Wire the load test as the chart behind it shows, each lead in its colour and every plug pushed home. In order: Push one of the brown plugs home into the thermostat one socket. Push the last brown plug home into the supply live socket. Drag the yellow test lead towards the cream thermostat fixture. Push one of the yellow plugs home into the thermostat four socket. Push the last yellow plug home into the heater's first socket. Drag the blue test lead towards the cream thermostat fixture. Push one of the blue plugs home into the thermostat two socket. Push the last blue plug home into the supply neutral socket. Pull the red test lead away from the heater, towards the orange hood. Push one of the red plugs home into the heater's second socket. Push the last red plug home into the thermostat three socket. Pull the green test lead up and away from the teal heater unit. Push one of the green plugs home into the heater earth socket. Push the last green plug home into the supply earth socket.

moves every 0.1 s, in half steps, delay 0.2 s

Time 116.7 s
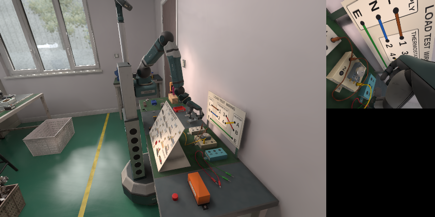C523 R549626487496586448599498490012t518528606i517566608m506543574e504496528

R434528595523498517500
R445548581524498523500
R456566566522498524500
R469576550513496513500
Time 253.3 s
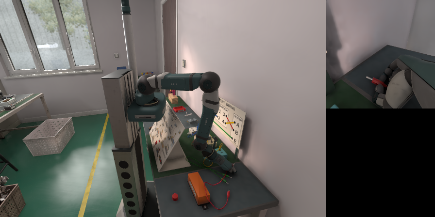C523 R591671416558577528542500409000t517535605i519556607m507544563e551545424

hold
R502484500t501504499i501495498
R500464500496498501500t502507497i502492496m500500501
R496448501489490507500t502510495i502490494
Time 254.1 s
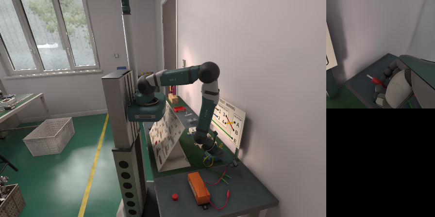C523 R589660416550583524551494414000t518536606i519555607m507545564e549534425

R493462512455450527500
R493462516455448527500
R496464519454448525500
R499468523456446523500
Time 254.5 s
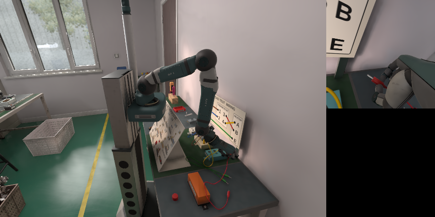C523 R586652418526596507580482442000t518536606i519555607m507545562e546521428

R498472525456446521500
R496474528455444517500
R493476532454444513500
R493478539453444509500
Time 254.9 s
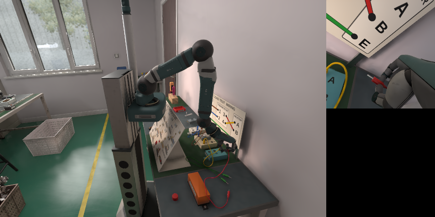C523 R585645422513597481597484484000t518536606i519555607m507545562e543511434

R491484541452444507500
R488488544451446503500
R484490547452446499500
R483492549452446497500
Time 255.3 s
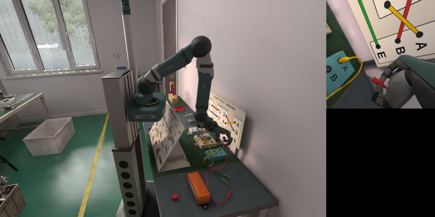C523 R584641428520587454595493529000t518536606i519555607m507545562e543507441

R480496548452450497500
R481508541458456497500
R485522534467466498500
R491536523481480498500
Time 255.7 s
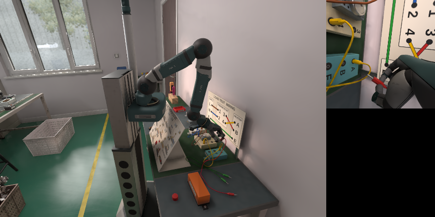C523 R580639438542567438577509563000t518536606i519555607m507545562e546509448

R496544511492490500500
R499542504
R499534502
R499520502
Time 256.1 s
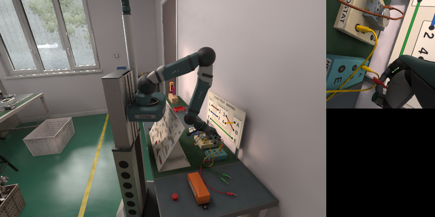C523 R579646442551558437568517571000t518536606i519555607m507545562e552520452

hold
hold
hold
R502504500498500492500
R502508500497498486500
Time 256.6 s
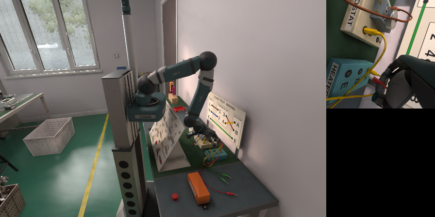C523 R579650442551558437568517571000t518536606i519555607m507545562e554525452

R502512500495498479500
R500514500496498474500
R500514500497498476500
R500510500496498482500
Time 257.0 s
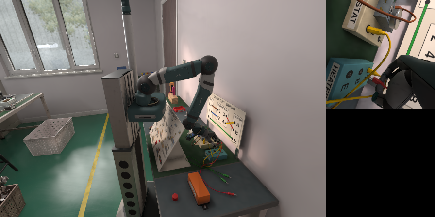C523 R580651442557552436569512571000t518536606i519555607m507545562e556532451

R498506500498500490500
hold
R500500500
hold
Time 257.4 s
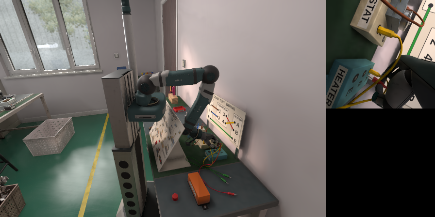C523 R580653442563542435570505571000t518536606i519555607m507545562e558542451

hold
R500504500501500504500
R502508500504502507500
R502506500504502507500
R500506498
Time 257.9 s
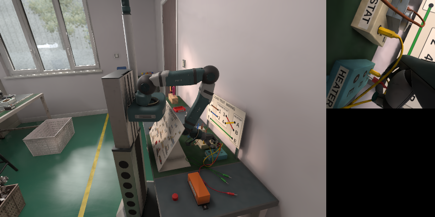C523 R580653442563543435570505571000t518536606i519555607m507545562e558542451

R500506498
R500506498
R502508500
R502508500
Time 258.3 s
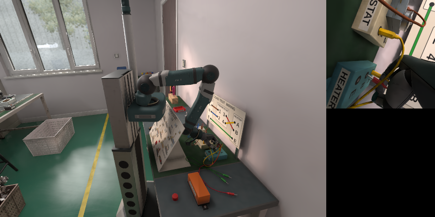C523 R580655442561546436570506571000t518536606i519555607m507545562e558541451

hold
hold
R500502498
R496500501498498499500
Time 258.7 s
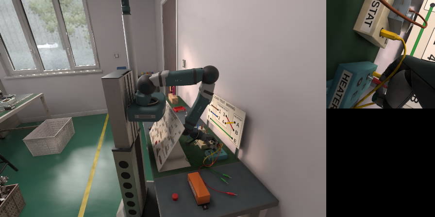C523 R580655442561546436570506571000t517536606i519555607m507545562e558542451

R495500503
R493500506
R493500506500498500500
R493502506502500501500
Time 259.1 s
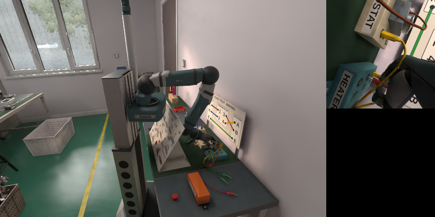C523 R579655443562545436569506572000t517536606i519555607m507545562e558543452

R495502503511504510500
R498500500516508517500
R500500498521512520500
R500500498525516521500
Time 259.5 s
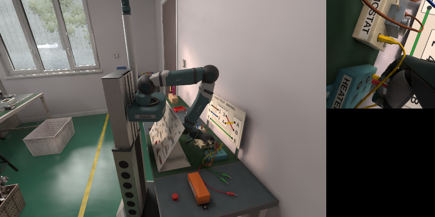C523 R578656444559551438570505571000t517536606i519555607m507545562e558542453

R499500496529520518500
R499500496527520512500
R497502497521516503500
R496504499513512495500
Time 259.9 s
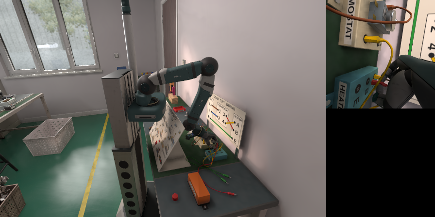C523 R577656444544569443578502563000t517536606i519555607m507545562e556532451

R496506499506506492500
R496508499504504493500
R498506500
R498506500
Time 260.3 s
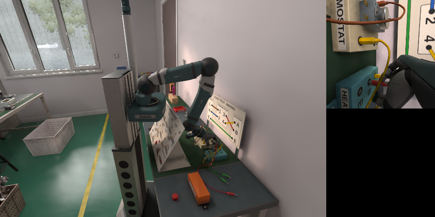C523 R577657443542573446582495557000t517536606i519556607m507545562e556532450

hold
hold
hold
R498508500t503514493i503487493
R498512500t503515492i503486492
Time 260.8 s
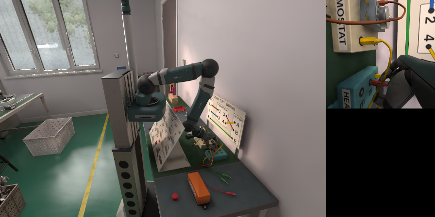C523 R577658443542573446583493556000t516536606i519556607m507545562e556534450

R498514499
R497514497500500500500
R499514494
R499516494
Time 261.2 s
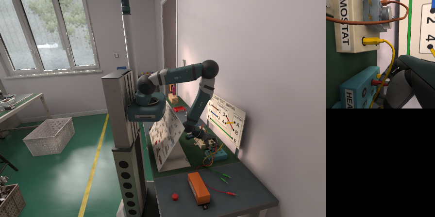C523 R576659443542573446583493556000t516536605i519556607m507545562e557535450

R501516496500500502500
R501518498
R502516500
R502516501
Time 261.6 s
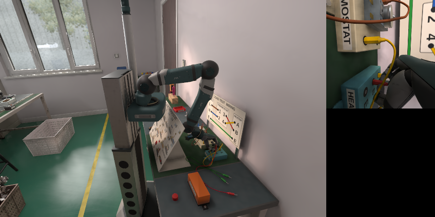C523 R576660443542573446583493555000t516537604i519556607m507545562e557536449

R500516502498498500500
R498516500
R500516498
hold
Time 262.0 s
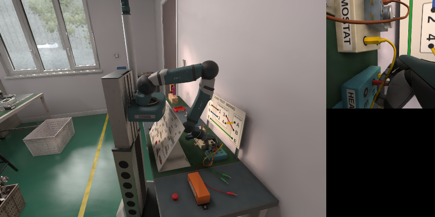C523 R576660443542573446583493556000t515537604i519556607m507545562e557536450

hold
R500504500
R500496502
R500496502
hold
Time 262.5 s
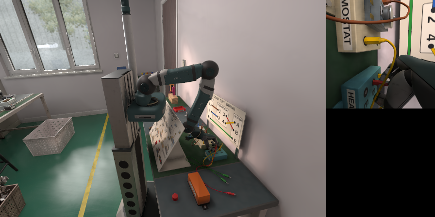C523 R576660443542573446583493556000t515537605i519556607m507545562e557535450

hold
Rt503513493i503488492m500500501
Rt502505497i501496496m500499505
Rt501496500i499507499m500499506
Rt501492502i499510500m500498508
Rt501490503i499510501m500500505
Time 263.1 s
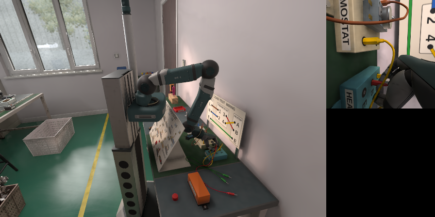C523 R577659443542573446583493556000t516536606i519556607m507545563e557535450

Rt500493501m499501509
Rt500498499i500502500m499502509
Rm499502509
Ri500499500
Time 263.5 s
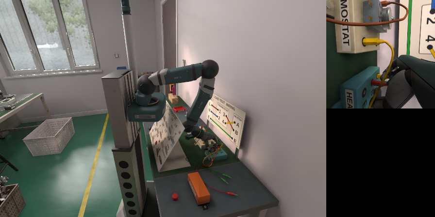C523 R576659443542573446583493556012t517527608i518566608m507543570e557535450

hold
hold
R502484501
R499462504500498500500
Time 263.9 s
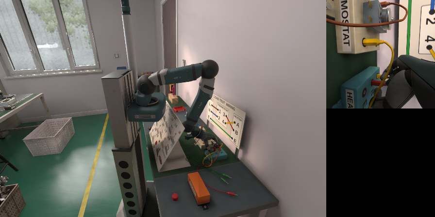C523 R576659443543573446582493556012t517528606i518566608m506543575e557535450

R497446507500498502500
R495436503503500503500m500500499
R501426485510512508500m500498497
R510424465521524512500
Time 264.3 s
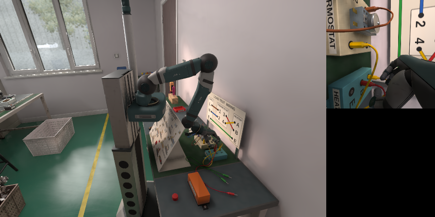C523 R575650445542573447582494557013t517528606i518566608m506545579e555527451

R514440443531540509500m500500498
R512460427538552505500m500500498
R510486420543558498500
R506506419543560490500
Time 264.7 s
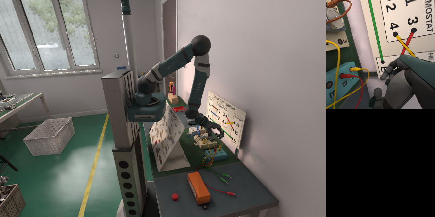C523 R576637438529583452591491541012t517528606i518566608m506543576e543506447

R501516418542560486500
R499518418541560482500
R495522417541560480500
R493526417540560478500
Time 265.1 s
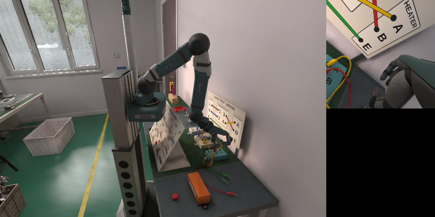C523 R577638420517595474597479488012t517528606i518566608m506543575e539504436

R489530418540560476500
R487536419540560476500
R483542420539558474500
R481546420539558472500
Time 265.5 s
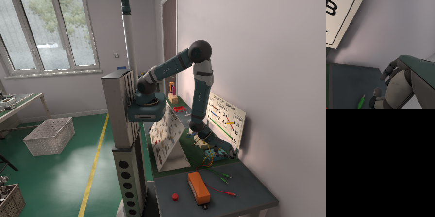C523 R576644404526596494577476441012t517528606i518566608m506543575e538511423

R479548421538558471500
R478550421536556469500
R477548427530552470500
R480540439527544475500
